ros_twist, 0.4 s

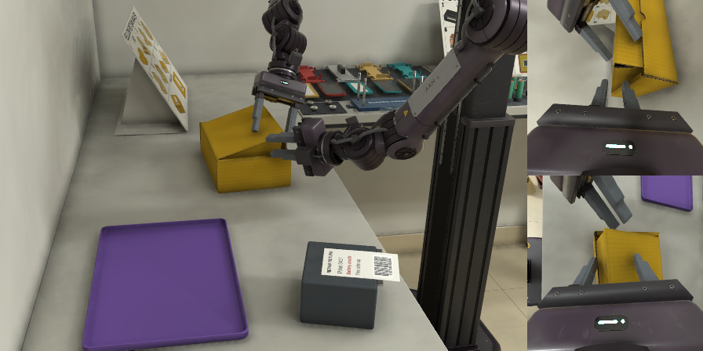R 387 37 108, 27 52 -81, 94 5 34, 67. L 394 118 105, 69 -69 -20, -28 -1 -96, 26. Base. Camera 624 1318 594, -15 -90 -42, -99 17 0

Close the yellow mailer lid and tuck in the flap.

right_twist: {linear: {x: -0.016, y: 0.003, z: -0.029}, angular: {x: -0.05, y: 0.64, z: 0.03}}
right_gripper: {position: 0.066}
left_twist: {linear: {x: 0.012, y: 0.137, z: 0.083}, angular: {x: 0.28, y: 0.41, z: 0.79}}
left_gripper: {position: 0.026}
cmd_vel: {linear: {x: 0.000, y: 0.000}, angular: {z: 0.000}}
